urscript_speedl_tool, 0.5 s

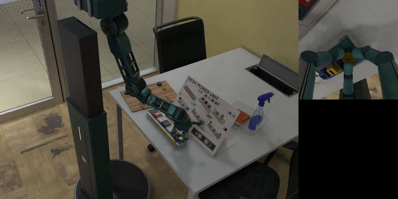R 215 1271 1260, 0 100 0, -55 0 -83, 19, tips 0 -17 149, 15 8 150, -17 10 150. Base. Camera 1323, 2 62 78, 100 -2 0

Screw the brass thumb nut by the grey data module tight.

speedl(in_tool([-0.002, -0.001, -0.023, 0.00, 0.00, 0.01]), a=5)
rq_move(255)
set_thumb([0.000, 0.017, -0.008])
set_index([-0.025, -0.015, -0.016])
set_middle([0.025, -0.015, -0.014])
set_base([0.000, 0.000, 0.000])
